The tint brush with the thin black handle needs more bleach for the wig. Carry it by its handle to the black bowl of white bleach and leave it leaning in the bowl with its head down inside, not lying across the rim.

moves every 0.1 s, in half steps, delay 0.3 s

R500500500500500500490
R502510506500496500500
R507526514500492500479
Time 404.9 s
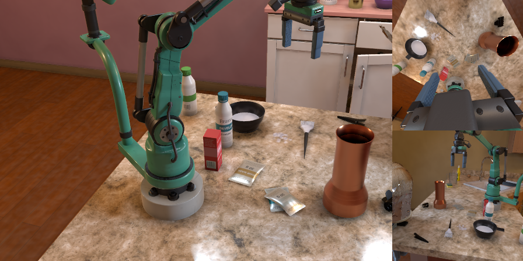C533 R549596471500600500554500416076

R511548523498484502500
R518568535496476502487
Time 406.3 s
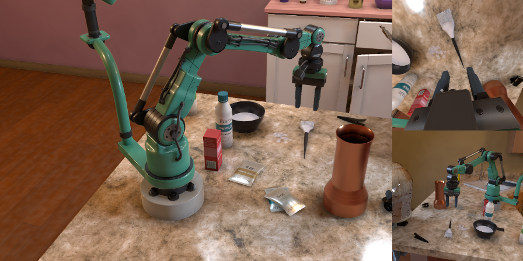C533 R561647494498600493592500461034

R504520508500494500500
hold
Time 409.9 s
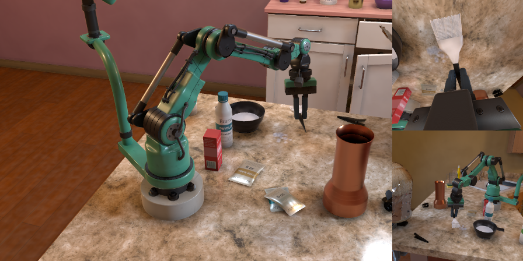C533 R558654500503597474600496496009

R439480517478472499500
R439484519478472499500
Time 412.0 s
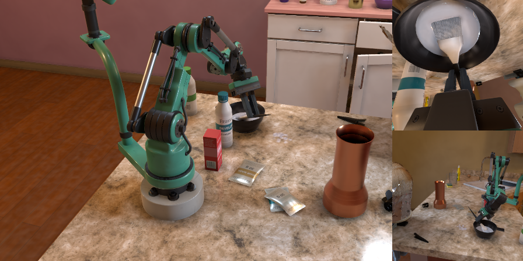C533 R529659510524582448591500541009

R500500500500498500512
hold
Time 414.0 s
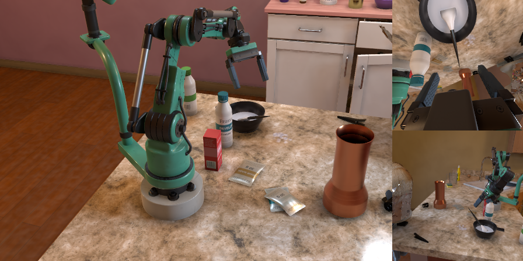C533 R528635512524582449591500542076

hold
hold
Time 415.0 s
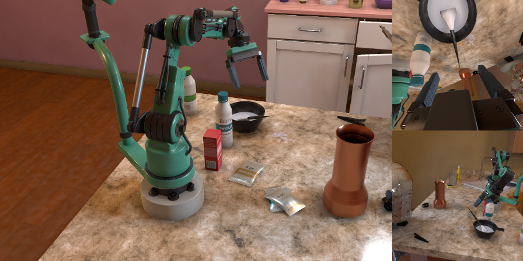C533 R528635512524582449591500542076

hold
hold
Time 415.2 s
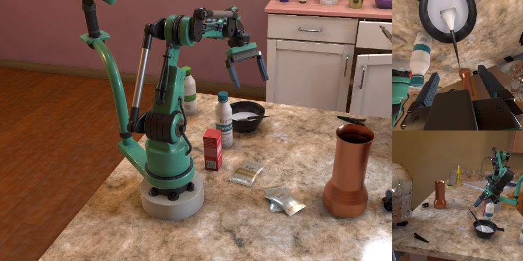C533 R528635512524582449591500542076

hold
hold
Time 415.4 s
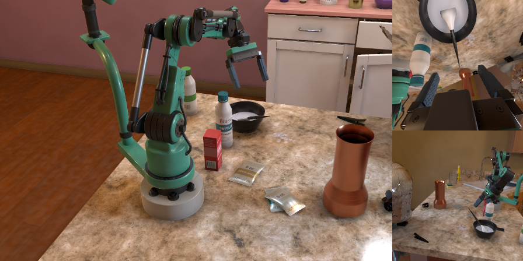C533 R528635512524582449591500542076

done
